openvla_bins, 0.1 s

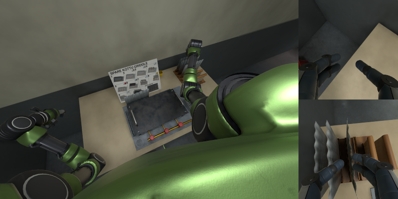R 401 -368 916, 48 29 83, 36 79 -49, 16, tips 0 -17 145, 12 16 146, -12 16 147. L -556 118 604, -41 28 87, 53 -70 47, 30, tips 0 24 145, 12 -23 147, -12 -22 147. Base. Camera 845, 0 -48 -88

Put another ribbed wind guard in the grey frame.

132 131 133 128 128 128 32 128 128 128 128 128 128 128 128 128 128 128 128 128 128 128 60 128 128 128 128 128 128 128 128 128 128 128 128
